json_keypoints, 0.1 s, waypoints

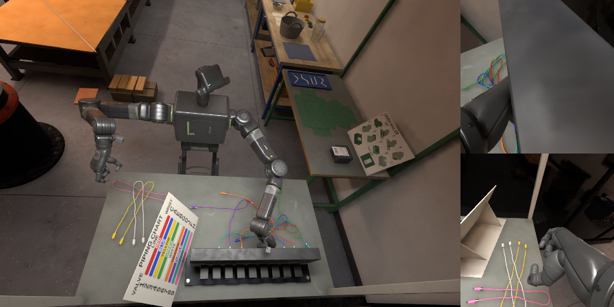R 368 -365 1170, 17 31 -94, 87 -50 -1, 25, tips 16 19 106, 16 74 108, 6 44 74, -10 40 66, -21 39 60. L 629 360 895, 34 -20 -92, 7 -97 24, 1, tips 15 -35 106, 19 -57 108, 7 -45 63, -10 -43 56, -22 -42 50. Base. Camera 821 5 2057, -56 14 -81, 3 99 15
{"right": {"points": [347.4, -401.9, 1282.2, 348.5, -353.8, 1170.1, 387.1, -376.0, 1169.8], "thumb": [16.1, 19.2, 106.2], "index": [16.4, 74.1, 107.5], "middle": [6.4, 43.6, 73.7], "ring": [-9.7, 40.1, 66.2], "little": [-21.5, 39.1, 59.6]}, "left": {"points": [587.3, 384.6, 1004.7, 629.5, 350.0, 897.3, 627.9, 370.5, 892.2], "thumb": [15.5, -34.9, 105.6], "index": [18.8, -56.7, 108.2], "middle": [6.7, -45.4, 62.6], "ring": [-10.4, -43.2, 55.6], "little": [-22.0, -41.9, 50.5]}, "base": [0.0, 0.0, 0.000]}

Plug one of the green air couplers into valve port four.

{"right": {"points": [347.8, -402.0, 1282.0, 348.6, -354.0, 1169.7, 388.1, -377.2, 1169.4], "thumb": [16.6, 19.2, 105.9], "index": [15.9, 74.3, 107.4], "middle": [6.4, 43.6, 73.8], "ring": [-9.8, 40.1, 66.3], "little": [-21.5, 39.5, 59.0]}, "left": {"points": [591.7, 384.2, 1006.4, 634.8, 350.2, 899.2, 633.5, 369.6, 894.5], "thumb": [19.1, -49.5, 97.9], "index": [21.9, -39.5, 97.2], "middle": [6.7, -44.6, 63.3], "ring": [-10.6, -43.5, 55.5], "little": [-21.2, -41.0, 51.0]}, "base": [0.2, 0.0, -0.001]}
